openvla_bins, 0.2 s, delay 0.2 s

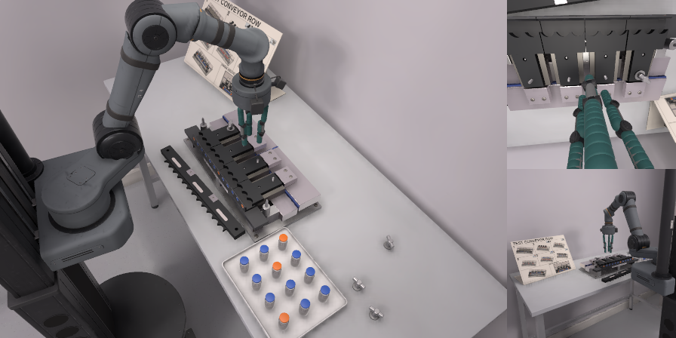R -7 -93 1123, -1 65 76, -95 -23 19, 34. Base. Camera 1746, 1 -66 -75

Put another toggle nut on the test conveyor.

152 157 107 128 113 109 68 128 128 128
